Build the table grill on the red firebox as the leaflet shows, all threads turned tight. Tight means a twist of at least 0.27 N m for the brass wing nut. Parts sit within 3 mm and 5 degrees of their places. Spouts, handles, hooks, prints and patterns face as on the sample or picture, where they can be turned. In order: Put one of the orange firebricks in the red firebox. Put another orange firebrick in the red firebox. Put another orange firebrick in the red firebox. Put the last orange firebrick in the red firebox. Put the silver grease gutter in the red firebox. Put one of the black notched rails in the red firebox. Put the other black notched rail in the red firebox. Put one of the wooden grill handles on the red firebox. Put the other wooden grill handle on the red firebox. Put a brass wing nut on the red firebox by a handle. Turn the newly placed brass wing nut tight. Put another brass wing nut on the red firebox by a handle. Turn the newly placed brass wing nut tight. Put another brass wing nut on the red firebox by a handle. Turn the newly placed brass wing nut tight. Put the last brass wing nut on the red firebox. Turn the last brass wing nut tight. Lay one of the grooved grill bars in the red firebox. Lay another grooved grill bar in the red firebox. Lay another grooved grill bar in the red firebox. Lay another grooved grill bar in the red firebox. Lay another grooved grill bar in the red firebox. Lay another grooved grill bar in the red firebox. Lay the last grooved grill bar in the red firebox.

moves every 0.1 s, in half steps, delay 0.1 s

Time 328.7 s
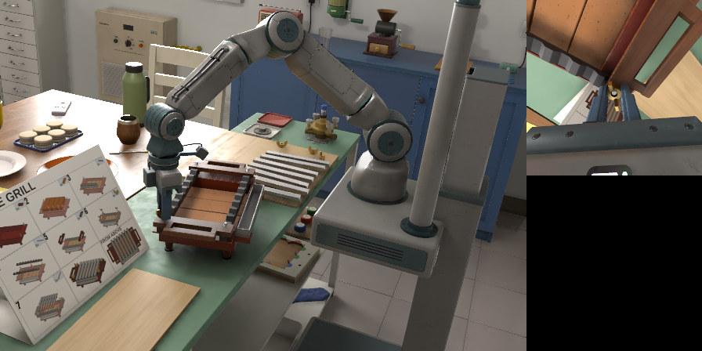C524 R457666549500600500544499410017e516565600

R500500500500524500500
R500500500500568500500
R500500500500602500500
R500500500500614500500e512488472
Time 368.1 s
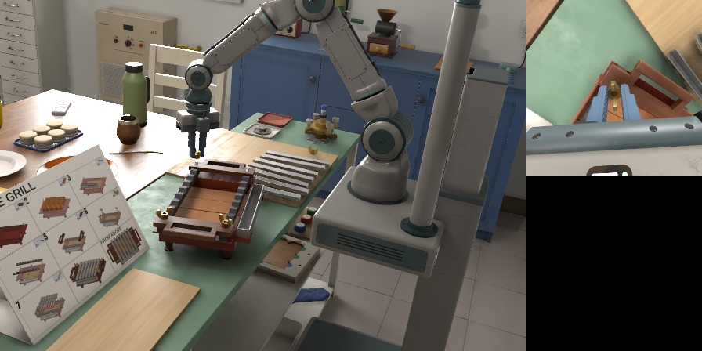C524 R467660626500600499588500548018e538548624

R500504500500498500500
R500510500500496500500
R500516500
R502518501
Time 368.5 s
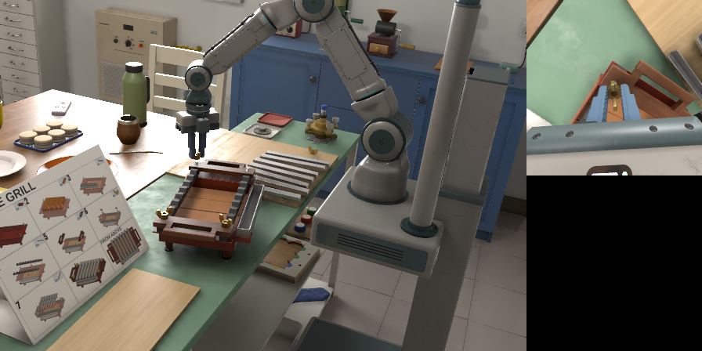C524 R467662626500600499587500550018e537549624

R502518501
R500514500500506500500
R498508499500544500500
R500502500500586500500
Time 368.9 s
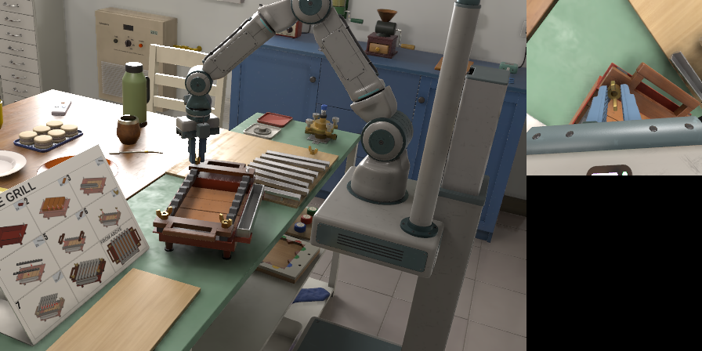C524 R468665626500600499588500547018e536550624

R500504500500612500500
R498504499500618500500
R498504499500620500500
R498504499500612500500
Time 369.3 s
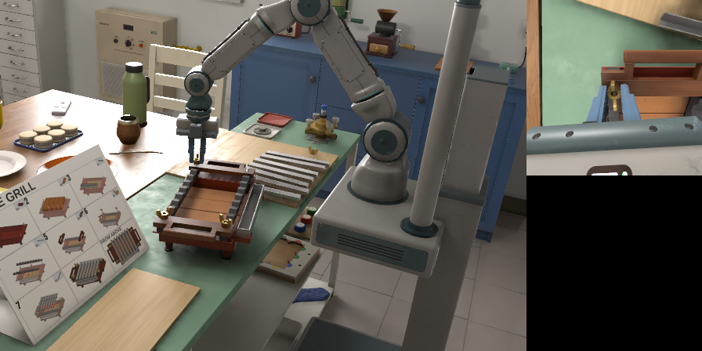C524 R468665626500600500596500473018e534549617

R498502499500574500500
hold
hold
hold
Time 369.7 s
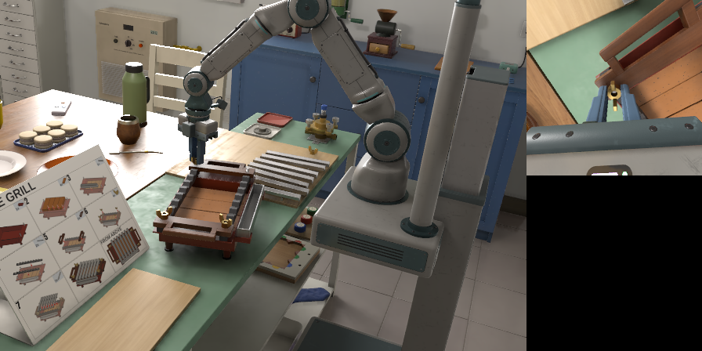C524 R468665626500600500577500436018e534549615

R498502499500500500526
hold
hold
hold
